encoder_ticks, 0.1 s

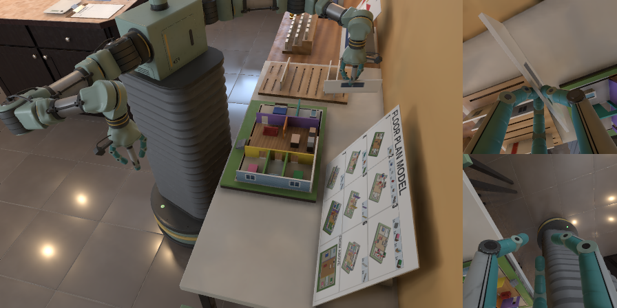R joints 113 94 -99 132 -126 126 20, 280 -432 210, 0 0 -100, -91 42 0, 44, tips 0 -30 147, 26 15 147, -26 15 147. L joints 93 45 -100 58 -113 98 -77, 610 412 136, 4 -2 -100, 50 -86 4, 1, tips 0 10 145, 4 -6 143, -6 -6 143. Torso joints 388. Base. Camera 1002 -786 928, -48 53 -70, 79 61 -8
3335,3112,916,3554,614,3481,2277,44,0,-30,147,26,15,147,-26,15,147,3101,2555,912,2709,759,3163,1176,1,0,10,145,4,-6,143,-6,-6,143,388,0,0,2048

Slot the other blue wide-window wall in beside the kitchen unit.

3335,3112,916,3554,614,3480,2277,44,0,-30,147,25,15,147,-26,15,147,3115,2522,896,2738,773,3165,1003,22,0,-13,129,-20,11,121,18,10,122,388,0,0,2048
